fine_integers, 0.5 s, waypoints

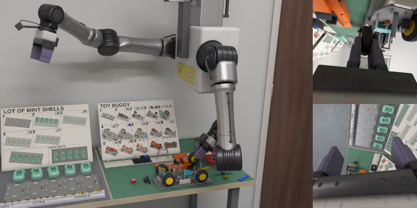R 703 20 1334, 29 11 -95, 34 -94 0, 94. L 39 64 879, 71 0 -71, 0 100 0, 17. Base. Camera 659 1392 1496, -29 -92 -25, -96 29 2
70344,2002,133353,-30021,-5330,-4738,9400,3855,6391,87915,-29,23564,1,1677,0,0,0

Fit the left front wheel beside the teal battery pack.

70346,1978,133311,-30042,-5198,-4739,9400,3942,6289,86278,103,23569,-68,788,-61,-1,0
